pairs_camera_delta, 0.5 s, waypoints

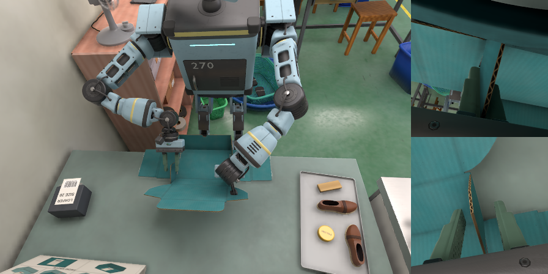R -143 131 1007, 2 99 15, -99 0 13, 36. L 104 144 1008, 12 13 98, -99 -1 13, 2. Base. Camera 1280, -9 -61 -79

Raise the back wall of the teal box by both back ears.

R: position x=+3 y=-28 z=+28 rotation rx=+11.9 ry=-0.3 rz=-1.8 | L: position x=+0 y=-1 z=+5 rotation rx=-6.3 ry=-0.1 rz=+0.8 grip=-2 | base forward=+0 left=+0 turn_left=+0.0
